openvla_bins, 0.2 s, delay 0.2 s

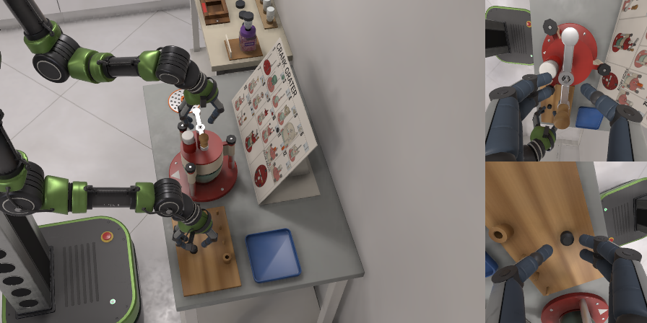R -133 225 1697, -8 57 82, -99 -11 -2, 36, tips 0 -27 145, 12 26 146, -12 26 146. L -116 -113 1685, -7 59 81, 98 -13 17, 39, tips 0 29 145, 12 -28 146, -12 -28 146. Base. Camera 1570, 2 -58 -82

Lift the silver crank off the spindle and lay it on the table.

128 128 128 128 128 128 73 128 128 128 128 128 128 128 128 128 128 129 130 128 128 128 81 128 128 128 128 128 128 128 128 128 128 128 128
